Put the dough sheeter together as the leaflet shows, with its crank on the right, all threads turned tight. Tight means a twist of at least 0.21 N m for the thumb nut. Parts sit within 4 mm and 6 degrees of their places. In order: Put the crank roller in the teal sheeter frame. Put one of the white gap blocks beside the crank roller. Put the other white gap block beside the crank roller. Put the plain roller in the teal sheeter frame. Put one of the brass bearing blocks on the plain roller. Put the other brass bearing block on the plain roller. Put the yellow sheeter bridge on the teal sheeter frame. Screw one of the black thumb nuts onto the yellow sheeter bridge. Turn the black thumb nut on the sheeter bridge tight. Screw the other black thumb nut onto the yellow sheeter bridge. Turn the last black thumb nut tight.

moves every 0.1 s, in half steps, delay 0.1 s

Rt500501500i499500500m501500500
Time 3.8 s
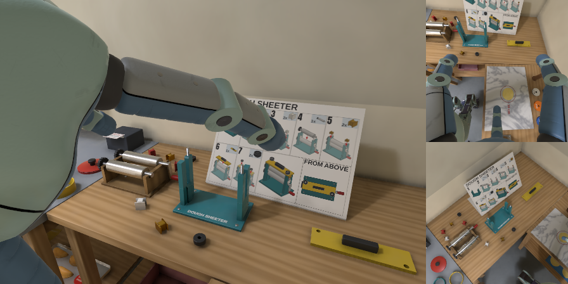C522 R489522285536568564567529432142t500418647i571541647m429541647e402447292

R497504510499496502500
R492510525495490503500
R488514540493484505500t500503501i497498501m503498501
R485518553492478506500t500507502i492495503m508495503
R480522562489474507500t500503501i496498502m504498502
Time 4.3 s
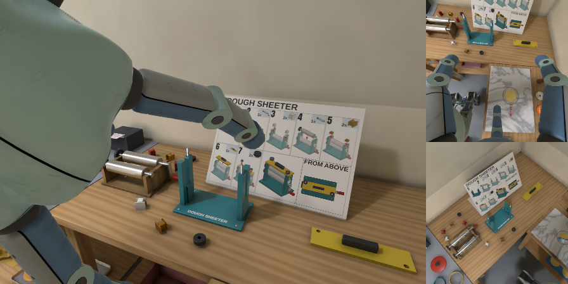C522 R487525293526572564573529438139t500422648i567539648m433539648e401447292

R480526569488470505500t500508502i489493503m511493503
R477526572486466507500t500500499i500499500m500499500
R478526570488466508500t500509502i488493502m512493502
R478526570489466507500t500499498i504502497m496502497
R480526569489466504500t500500498
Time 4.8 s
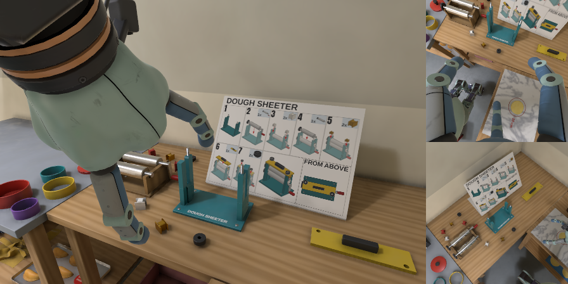C522 R480533312502580559587528460119t500430649i557533650m443533650e402447293

R480524569489464504500t500498497i505503496m495503496
R480524569489464504500t500504500i497499500m503499500
R480526569490466502500t500502500i498499499m502499499
R480526569492466501500t500507501i495497501m505497501
R478526570490464500500t500510501i490494502m510494502
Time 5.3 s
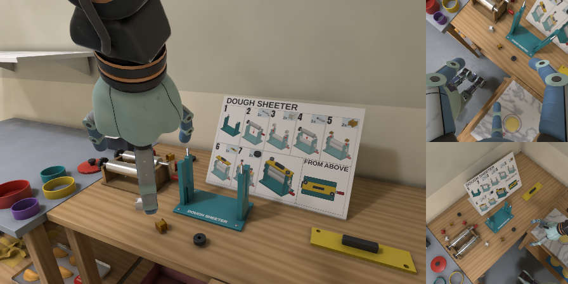C522 R474540331482586547595527488121t500431647i559534647m441534647e408448294

R477528572490466500500t500502500i498499500m502499500
R477526575491466498500t500505500i491495500m509495500
R476526573491464498500t500498499i500500499m500500499
R476528573491464495500t500507500i490495500m510495500
R476528576492466494500t500501499i499499499m501499499
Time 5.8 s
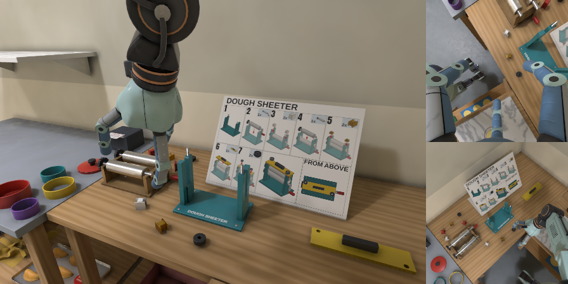C522 R468547348470590531595526515106t500437647i552530648m448530648e415450299

R474528579494466495500t500506500i493496499m507496499
R471530582494466492500t500498500i504502499m496502499
R471532585495466491500t500499500
R470532587495466491500t500501499i503502499m497502499
R470534590496466489500
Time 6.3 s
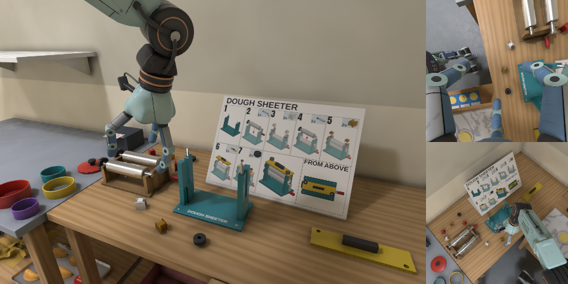C522 R461555370470594514587521544102t500440647i551529647m449529647e421455311

R468536593497466487500t500503500
R465536596499466486500t500504500i497498500m503498500
R464536597501468486500t500508500i491495500m509495500
R465536596501470486500t500503500i495497500m505497500
R466538594503472484500t500511500i484491499m516491499
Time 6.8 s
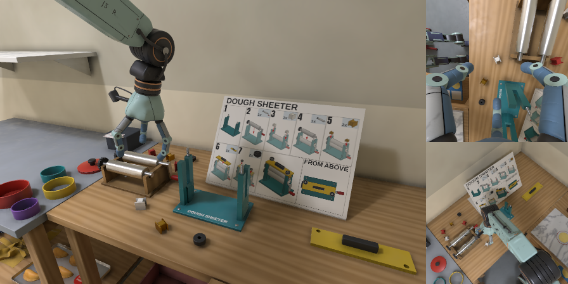C522 R452566398480598502569512571087t500448646i544526646m456526646e423467331

R466538594506474484500t500500501i499499500m501499500
R465536596506474484500t500502500i500500501m500500501
R465536596507474482500t500501500i503502501m497502501
R466538594508478484500t500501499i499499500m501499500
R467534587510480485500t500502499i497498499m503498499
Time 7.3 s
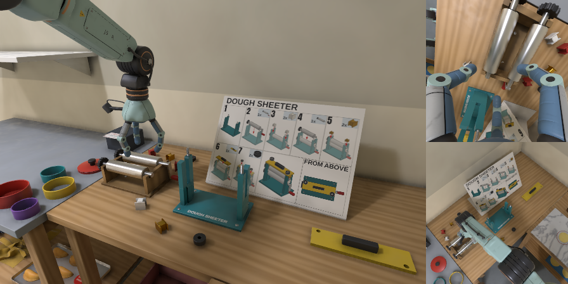C522 R444576422494600503553501585080t500452647i541524647m459524647e420478344

R472530578510482485500t500506499i490494498m510494498
R478524562509486489500t500503500i497498500m503498500
R485520547506490492500t500508500i491495499m509495499
R491512529505494494500t500499501i504502501m496502501
hold
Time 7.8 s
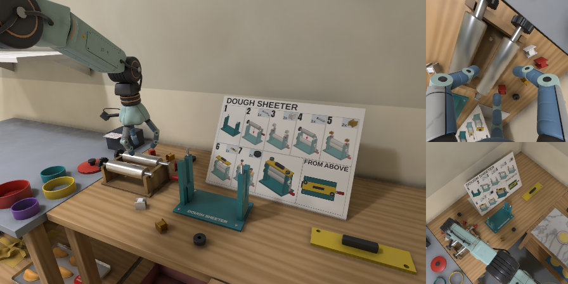C522 R438583440504600509540490591063t500459646i533519646m467519646e415491356

hold
Rt500499500
R500500500
R502508501
R504520501
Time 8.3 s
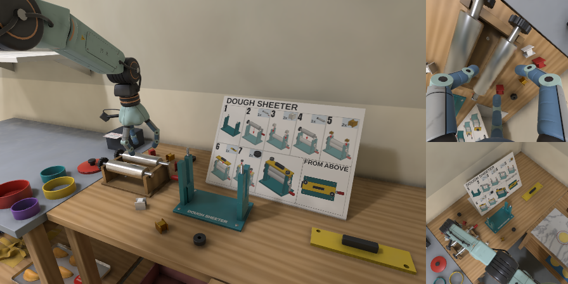C522 R438583441504599510539489591073t500456647i539522647m461522647e415491356

R506532502
R505540504t500501500i499500500m501500500
R503540505500502500500t500505500i496498500m504498500
R502532504
R502520501t500505500i496497500m504497500
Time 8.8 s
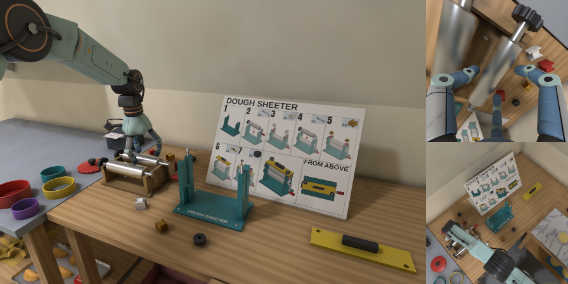C522 R439593442504599509540490591067t500459647i536521647m464521647e416496359

R500508500t500505500i496497500m504497500
Rt500502500i495497500m505497500
Rt500500499i495498500m505498500
Rt500499500i495498500m505498500
Ri495498500m505498500
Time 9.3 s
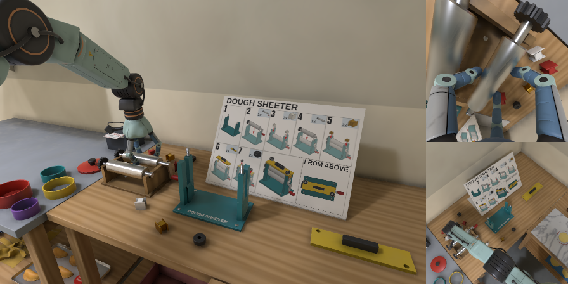C522 R439594442504599510540490591057t500461646i530518647m470518647e416496359

Ri495497500m504497500
Ri496497500m504497500
Ri495497500m505497500
Ri495497500m505497500
Ri495497500m505497500
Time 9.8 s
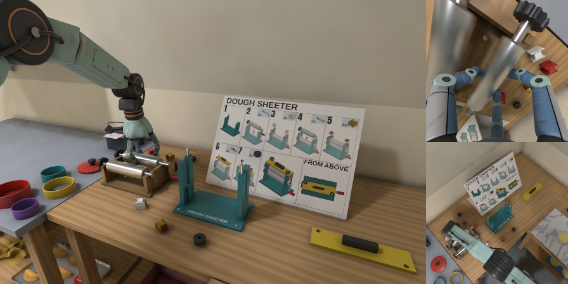C522 R439594442504599510540490591048t500461647i524515647m475515647e416496359

Ri495496500m505496500
Ri495496499m505496499
Ri494496499m506496499
Ri494495499m506495499
Ri494495499m506495499
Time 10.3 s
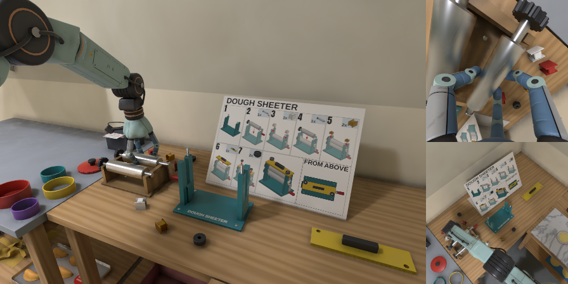C522 R439594442504599510540489591042t500460647i519513648m481513648e416496359

Ri494495499m506495499
Ri494494499m506495499
Ri494494499m506494499
Ri493494498m507494498
Ri492493498m507493498
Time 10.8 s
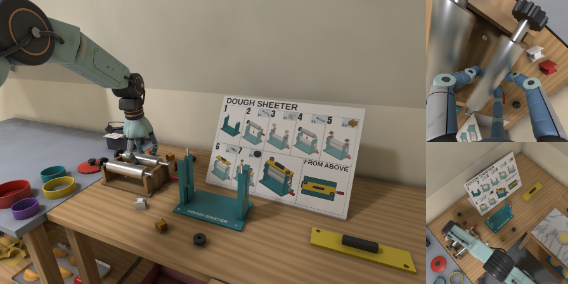C522 R439594442504599510540489591037t500459647i515512649m485512649e416496359

Ri492493498m507493498
Rm507493498
Ri492492498m508492498
Ri492491497
Ri492491497m508491497
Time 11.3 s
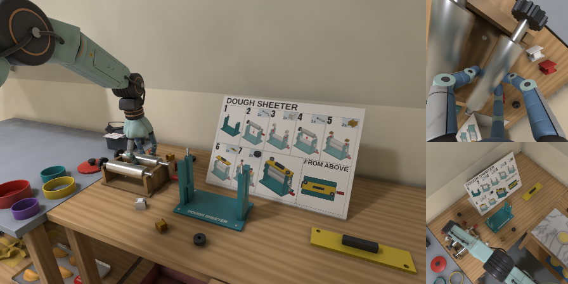C522 R439594442504599510540489591032t500459647i511511650m488511649e416496359

Rt500507498i489490493m510490493
Rt500517496i479484485m521484485
Rt500526492i471478475m529479476
Rt500527491i472478474m528478475
hold
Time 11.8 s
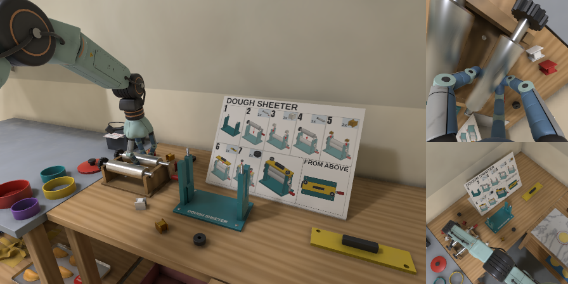C522 R439594442504599510540489591025t500461647i505510647m494510647e416497359

Ri473478475
hold
R499488494
R499476494
R497458495
R497442495
R498444499
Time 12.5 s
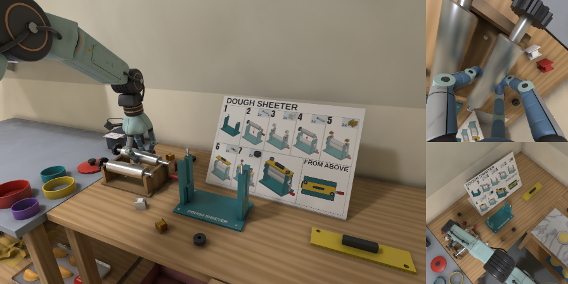C522 R439587441504599510540489591024t500460647i505508647m494509647e415493357

R502454501
R500470500i474480477m526480477
hold
hold
R500494500
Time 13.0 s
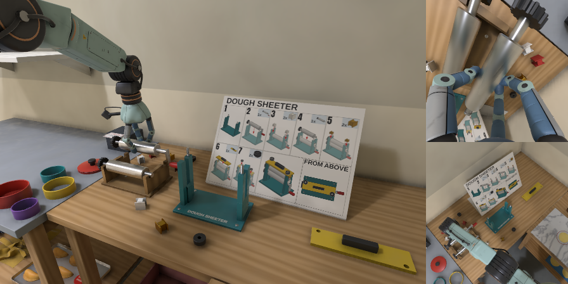C522 R439581442504599510540489591024t500459647i505508647m494508647e415491356

hold
R510488498
R523478498501500498500
R543462499504500498500
R561448496505502497500
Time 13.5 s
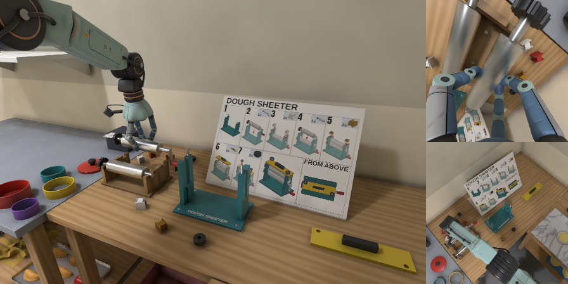C522 R444577442505599511540488591024t500459647i505508647m494508647e417490355

R573436496505502497500
R582428495507502495500
R584428492508502494500
R585428487509502492500
R586432477509502489500
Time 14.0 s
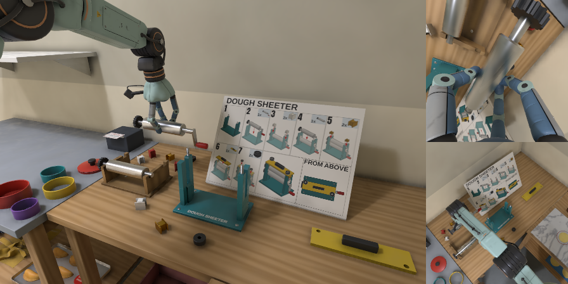C522 R464561440510598518541480589024t500459647i505508647m494508647e423487351

R582438466509502489500
R579444451504502493500
R576452436493502499500
R569464422485504503500
R560474412483506504500
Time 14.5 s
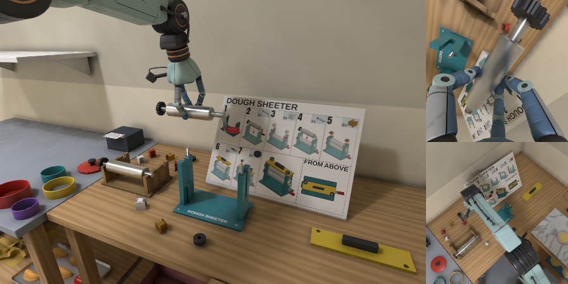C522 R486547428515597519542477588024t500459647i505508647m494508647e430481343

R550484404482506506500
R547494399482506506500
R543512403482504509500
R539532408480502512500
R528554438481498513500
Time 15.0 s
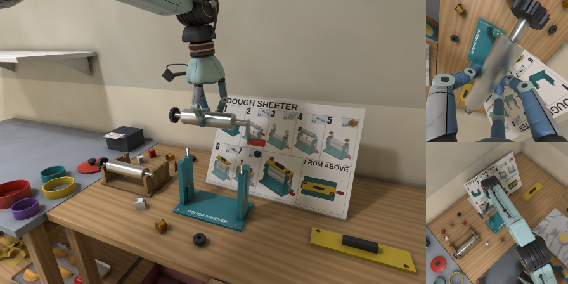C522 R500549399507600501547495588024t500459647i505508647m494508647e438477334

R513574475484492513500
R500570500488490511500
R496552507491492508500
R497528503493496505500
hold
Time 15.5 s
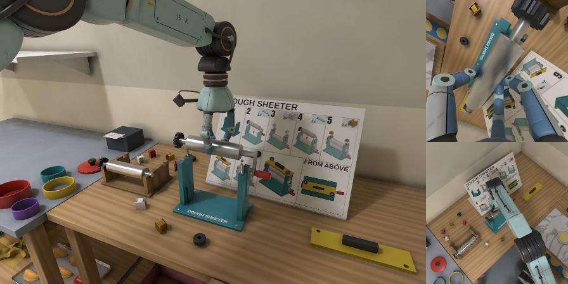C522 R501564396499600492541508591024t500459647i505508647m494508647e443485338

hold
hold
R499498502
R497510500500500497500
R496524499497500495500
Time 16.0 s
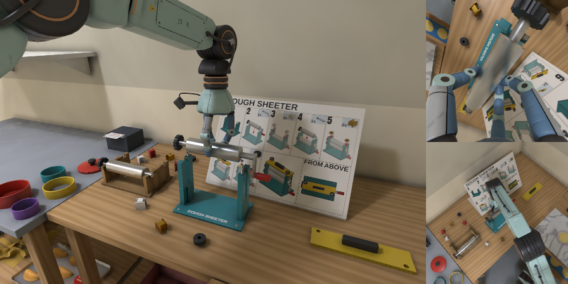C522 R501566396499600492541508591024t500459647i505508647m494508647e444486339

R496532499
R497534500
R500536500
R498540499
R498550499
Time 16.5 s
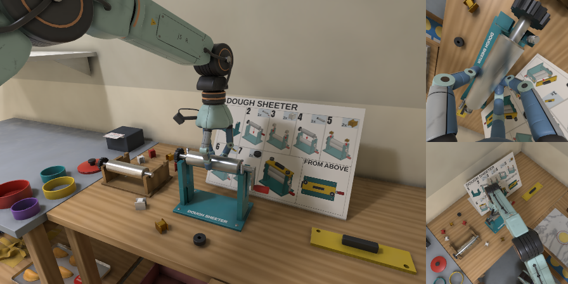C522 R500577396500600490541509591024t500459647i505508647m494508647e444489341

R499556502
R499558502
R498552499
R500536500
R500522500
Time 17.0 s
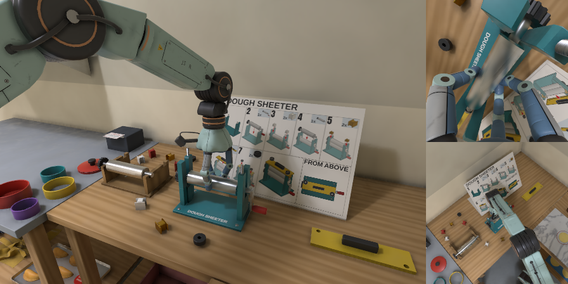C522 R500592396500600490541509591024t500459647i505508647m494508647e446495344

R498508499
hold
R500496500
hold
R500500500t500522494i480484484m520484484
Rt500507499i493494496m507494496
Rt500499500i501501500m499500500
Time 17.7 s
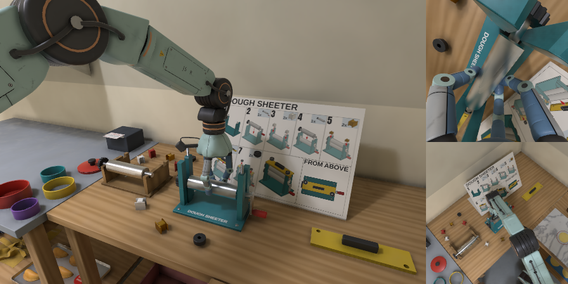C522 R500593396501600490541509591025t500459647i505508647m494508647e446496344

Rt500497500i503502500m497502500
Rt500496500i504502500m496502500
Rt500484499i524511499m477510499
Rt500479499i533515499m467515499
Rt500488499i528512499m472513499
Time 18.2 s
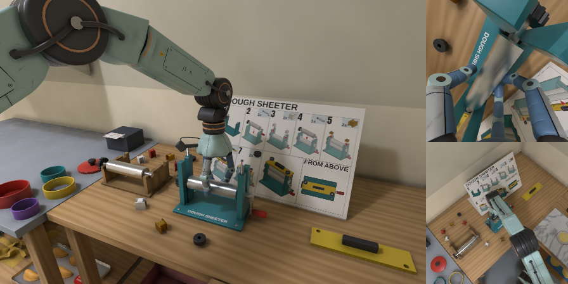C522 R500593396500600490541509591061t500443647i524517647m476517647e446496344

Rt500500501m484507499
Rt500508501m494502500
Rt500510500
Rt500510499i501500500
Rt500508499
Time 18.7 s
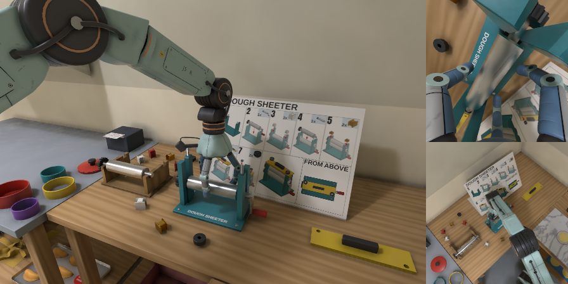C522 R500593396500600490541509591080t500449647i540524646m460524647e446496344

Rt500505500
hold
hold
hold
R499482502
R500462503
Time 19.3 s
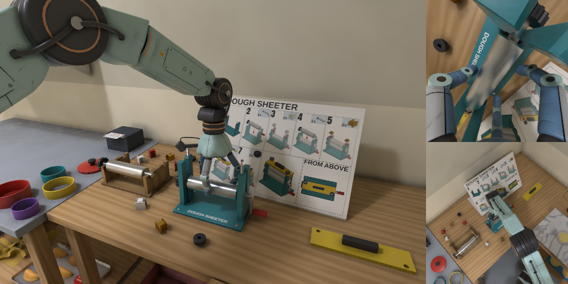C522 R500592396500600490541509591077t500454646i540524646m460524647e446495344

R500448503506504499500
R500446503513510500500t500501500i499499500m501499500
R500448500520518501500t500504500i495496500m505496500
R497454495526524500500t500502500i498499500m502498500
R487462484526526500500t500504500i496497500m505497500
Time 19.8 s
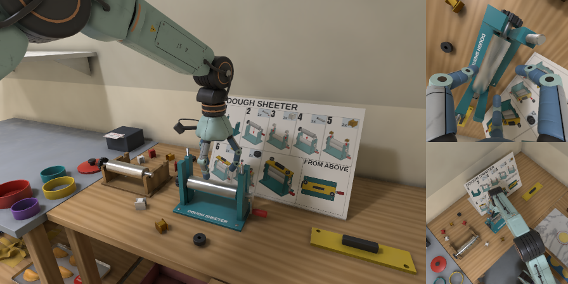C522 R500579397500600504552496585071t500456647i537521646m462522647e443484337

R475468477526528503500t500501500i499499500m502499500
R469478472523528503500i501500500m500501500
R469486469522530505500i501501500m499501500
R470492473519532505500
R475496477518532507500t500501500i499499500m502499500
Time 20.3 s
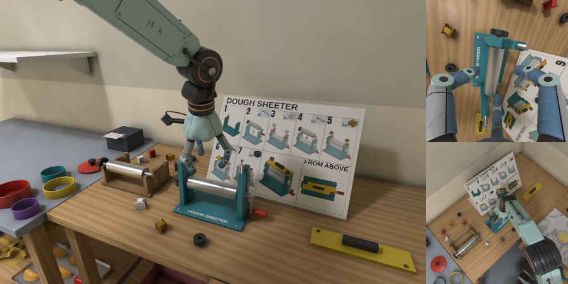C522 R492573390502597525574481565069t500458647i537521646m463521647e435468325

R474498478515532507500i499500500m501499500
R472496477515534507500
R469496475515534504500t500504499i495497499m505497499
R469498472513536503500t500501500i499499500m501499500
R466500469512536502500t500504499i495497499m505497499
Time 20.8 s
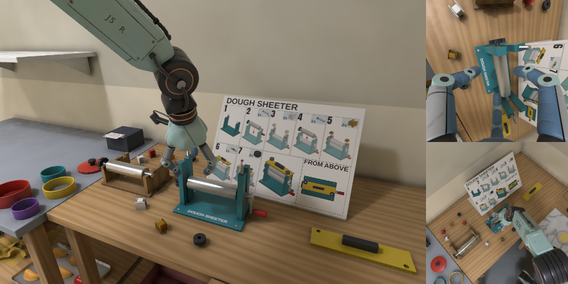C522 R485572384508592537591478535062t500460646i534520646m467519646e427460318

R463500469512534502500t500500501i500500501m501500500
R459500468510534500500m499500500
R457500470510536500500i500500501m500500501
R456502472508536499500t500501500m499500500
R456506472507536498500m501500500
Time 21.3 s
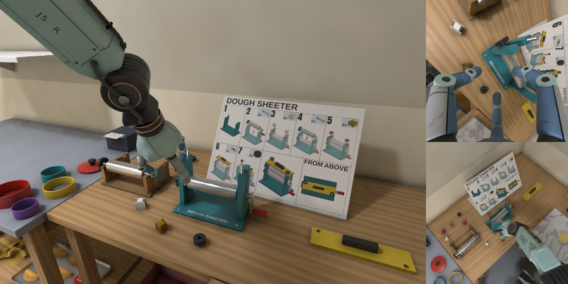C522 R474572375522588541597476500061t500461647i533519647m467519647e416454310

R455508476508536496500t500505499i494497499m505497499
R454510480509536495500t500503500i498499500m502499500
R455512486509536495500t500504499i495497499m505497499
R451516491512536495500t500502500i499499500m501499500
R443528503511534493500t500503499i495497499m504498499
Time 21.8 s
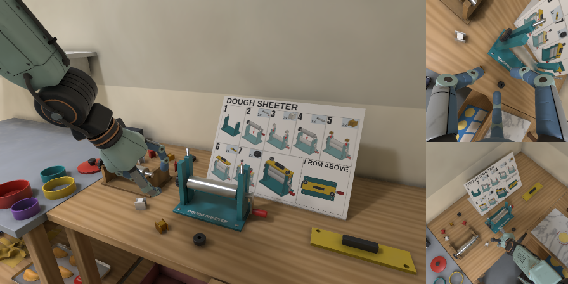C522 R462575370540583538590473465051t500465646i529517646m471517646e408451307

R436536515510534490500t500503501i499499501m501499501
R437544529507534488500t500503499i495497499m505497499
R443548544507534485500t500502501i499500501m501499501
R451550553504532483500t500503499i495497498m505498499
R457548555504532480500t500502501i500500501m500500501
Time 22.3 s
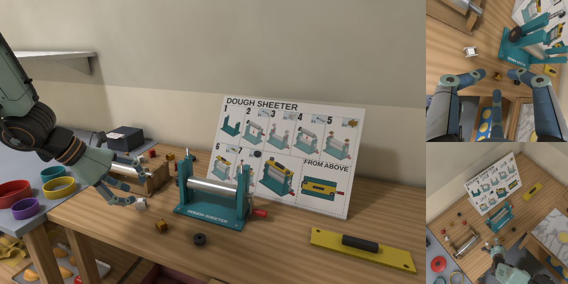C522 R448585377559575529572467440044t500469646i525515646m474515646e406457321

R461544553505532478500t500503499i496497499m504498499
R464542550507530479500t500501501i501500501m500500501
R471536541507526482500t500502499i496498499m504498499
R476530535507524485500t500499500i500501500m499500500
R481522526506520489500t500501500i501501500m499500500
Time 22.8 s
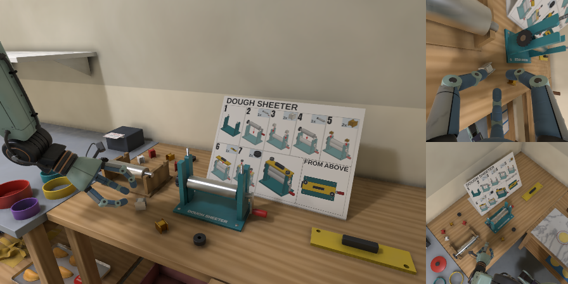C522 R439596391579561512543459420037t500472646i522513646m478513646e395479349

R488514518504512493500t500500501i502501501m498501501
R495506509502506494500
R499502502501502498500
hold
hold
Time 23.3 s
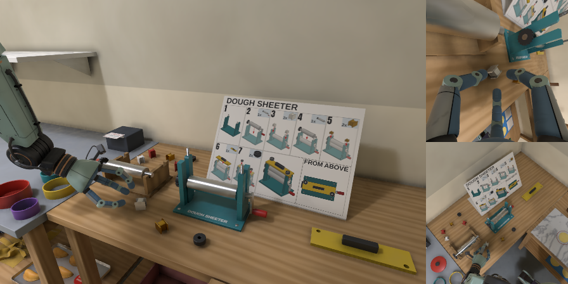C522 R438598393582557507537459416040t500472647i524514647m476514647e393483353

R510506500
R521512499
R530518499
R533520498t500505500i495497500m505497500
R528518500
